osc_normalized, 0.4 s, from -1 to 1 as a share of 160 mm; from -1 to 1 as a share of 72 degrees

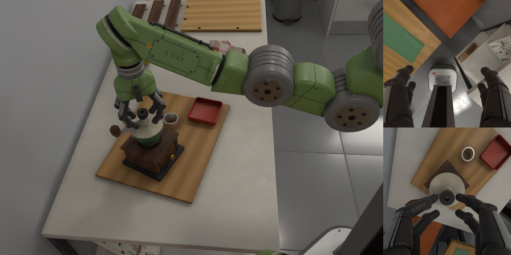R 429 -575 206, 0 0 -100, -94 33 0, 34, tips 18 -25 146, 18 25 147, -18 24 147, -18 -24 147. L 512 -57 146, 0 0 -100, 0 -100 0, 126, tips 18 74 147, 18 -74 147, -18 -74 147, -18 74 147. Base. Camera 644 -6 832, -35 -56 -76, -80 59 -7

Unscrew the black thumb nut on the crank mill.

[0.062, -0.077, 0.002, -0.005, -0.001, -0.685, 0.47, 0.000, 0.000, 0.000, 0.000, 0.000, 0.000, 0.000, 0.000, 0.000, 0.000, 0.000, 0.000, 0.000, 0.000, 0.000, 0.000, 0.000, 0.000, -1.00, 0.000, 0.000, 0.000, 0.000, 0.000, 0.000, 0.000, 0.000, 0.000, 0.000, 0.000, 0.000, 0.000, 0.000, 0.000]
